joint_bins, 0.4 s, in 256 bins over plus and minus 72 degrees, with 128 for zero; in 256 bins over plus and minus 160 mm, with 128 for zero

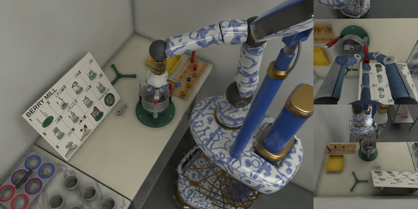R joints -41 -1 0 113 -1 66 -30, 326 230 257, 4 2 -100, 32 95 3, 11, tips 0 -11 145, 11 7 146, -14 8 146. Torso joints 558. Base. Camera -158 788 1222, 38 -44 -82, -75 -66 1

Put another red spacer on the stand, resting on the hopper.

128 130 128 133 128 121 128 0 128 128 128 128 128 128 128 128 128 128 128 128 128
